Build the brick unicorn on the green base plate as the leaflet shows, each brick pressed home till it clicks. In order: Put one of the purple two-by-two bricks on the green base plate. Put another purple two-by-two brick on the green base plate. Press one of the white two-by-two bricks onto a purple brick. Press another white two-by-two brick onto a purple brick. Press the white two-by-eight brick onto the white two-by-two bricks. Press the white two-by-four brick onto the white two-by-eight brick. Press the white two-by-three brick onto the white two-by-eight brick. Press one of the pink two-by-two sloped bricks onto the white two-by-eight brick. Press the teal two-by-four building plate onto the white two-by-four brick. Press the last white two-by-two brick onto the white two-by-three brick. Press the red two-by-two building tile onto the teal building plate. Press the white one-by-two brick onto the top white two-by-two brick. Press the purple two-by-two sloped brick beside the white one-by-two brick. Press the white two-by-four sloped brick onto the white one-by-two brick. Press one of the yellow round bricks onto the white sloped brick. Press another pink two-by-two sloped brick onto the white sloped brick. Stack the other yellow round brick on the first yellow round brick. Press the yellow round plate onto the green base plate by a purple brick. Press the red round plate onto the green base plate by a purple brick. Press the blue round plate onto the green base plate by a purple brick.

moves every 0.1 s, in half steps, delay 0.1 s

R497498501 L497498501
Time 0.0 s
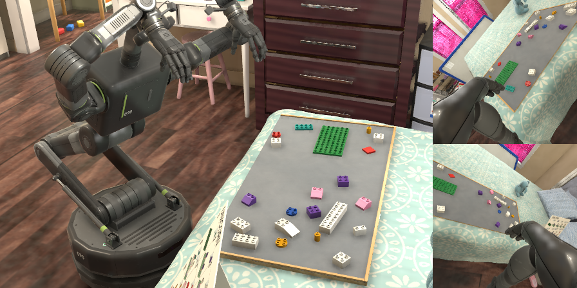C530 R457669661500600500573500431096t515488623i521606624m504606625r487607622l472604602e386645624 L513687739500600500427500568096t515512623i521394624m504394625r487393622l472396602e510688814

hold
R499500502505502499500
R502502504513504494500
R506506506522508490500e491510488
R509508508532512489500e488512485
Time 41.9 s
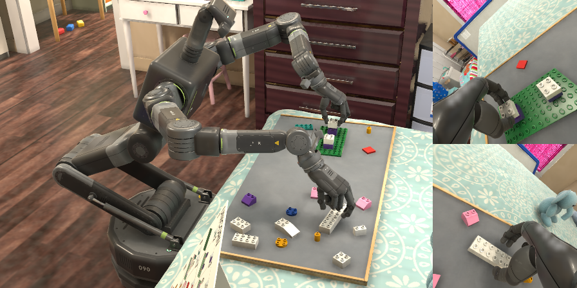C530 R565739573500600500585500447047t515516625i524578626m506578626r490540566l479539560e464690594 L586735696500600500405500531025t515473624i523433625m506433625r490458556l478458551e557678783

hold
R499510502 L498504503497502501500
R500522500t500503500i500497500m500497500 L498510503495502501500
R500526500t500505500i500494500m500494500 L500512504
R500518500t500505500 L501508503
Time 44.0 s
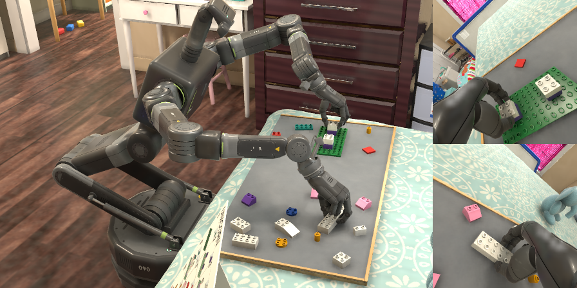C530 R565744573500600500585500447025t516526624i523566625m504565625r490541558l479540553e465692594 L586738696499600497405500531025t515473624i523433625m506433625r490458556l478458551e558681784

Rr500501498l500501499e505494503 Le502504497
R501498503
hold
Rt503541481r499501499l500501499
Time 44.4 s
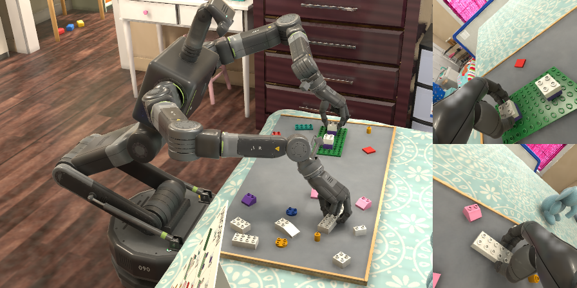C530 R565744573500600500585500447025t516526624i524566625m504565625r490542557l478541552e465691595 L586738696500600497405501531025t515473624i523433625m506433624r490458556l478458551e557681784

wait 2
R500478507 L498510503
R503460518 L498504503t504468487i498515495m500515494
R509444555500498500500 L498500503t501489497i499505498m500505498
R514444593500496500500 L498498503t500501500i500499500m499500500
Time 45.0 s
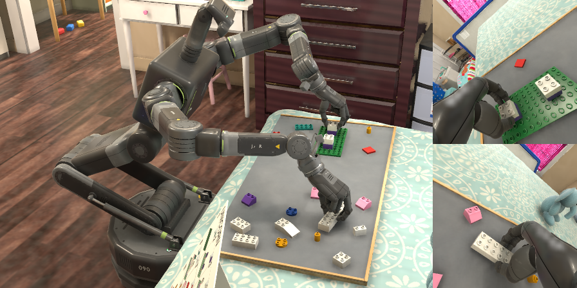C530 R565742574500600500584500446025t515526624i524566625m504566625r489542556l478542551e465690595 L586738696499600497405500531025t515473624i523433625m506433624r490458556l478458551e557681784

R520450629500492500500e520468513 Lt500501500i500499500m499499500
R523460646500490500500e533468518 L498494503t500501500i500498500m500498500
R525470654500488500500e545472523 L498480503t500501500i500498500m500498500
R524474656502486501500e553472528 L495462504498502499500t500506500i500495500m500494500r500501501l500501501
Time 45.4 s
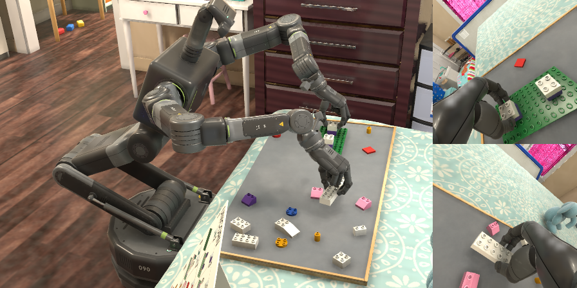C530 R568733595500600500587500450025t515526624i524566625m504566625r489542556l478542551e468685597 L586738696499600497405500531030t515476624i523431625m506431625r490458556l478458551e557680784

R523478657501486503500 L481448512498510499500t500508500i500493500m500492500r500503503l500502504
R524478656501486503500 L460448523500520500500t500506500i500496500m501495500r500501506l500501503
R526480657500486500500 L437462539501534498500t500502500r500501505l501502504
R524484656500486500500e573476554 L419480549503548499500l501502503e485494575
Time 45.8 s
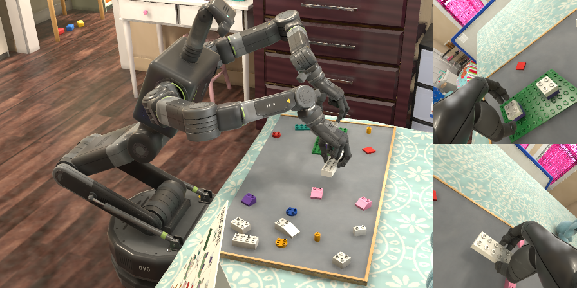C530 R573729624499600500591500458025t515526624i524566625m504566625r489542556l478542551e478680602 L583730698499600497407500537044t515483624i523424625m506424625r490460559l478460554e556677788

R523486657502484501500e578472564 L409492552503560499500r500500502l501501503
R524484656502486501500 L409496552502566501500r500500502
R525488654500488500500t502541481i497477491r500501500 L409500552502568501500r500500502l501500502
R525494651500490500500e579488586 L410502551502570501500r500500502
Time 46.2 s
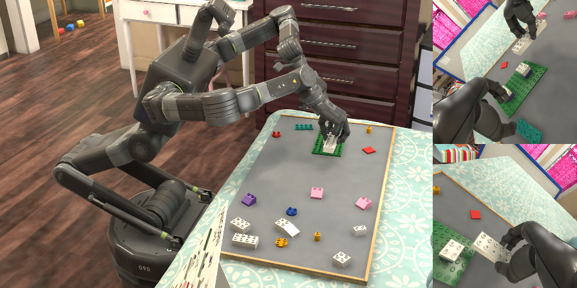C530 R578726654499600500594501467025t515526624i524566625m504566625r489542556l478542551e491675613 L567728706500600499425501567043t515483624i523425625m507424625r490460563l479461558e552677803

R521502635500490500500e568492581 L409500550500568500500r500500502l500500501
R518510609e553498570 L409500550500564500500l500499501
R509522569 L416500545500554500500
R505528538500498500500 L425502538502544501500
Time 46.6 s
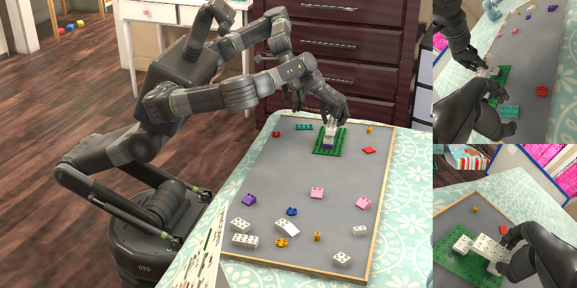C530 R582726679499600499596501472025t513526624i524565625m504566625r490543556l478542551e504673628 L550728716500600499460501592043t515483624i523425625m507424625r490460566l479461559e547682817

R500522512 L443502528502528501500
L460502520502518501500
L478498510
hold
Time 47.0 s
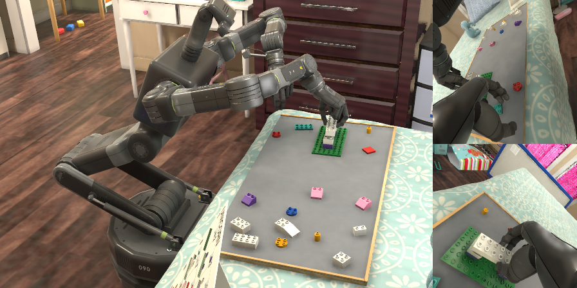C530 R583730685498600499596501473025t513526624i524565625m504566625r490543556l478542551e507675632 L539729722500600500481500598043t515483624i523425625m507424625r490460566l479461560e544684824

Rt506541481i497477491m502478489
hold
Rm500479490
hold
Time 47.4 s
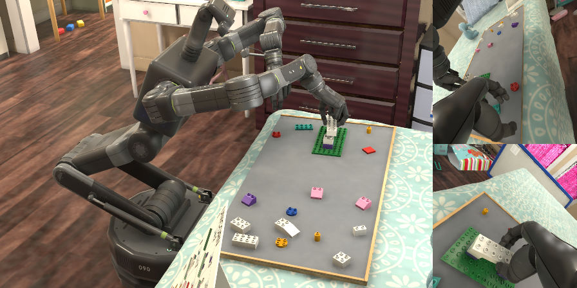C530 R583730685498600499596501473025t513526624i524564625m510566625r490543556l478542551e506675631 L538729723500600500483500598043t515483624i523425625m507424625r490460566l479461560e543684824

R497498498
L498498496
R498498496t509541481
hold
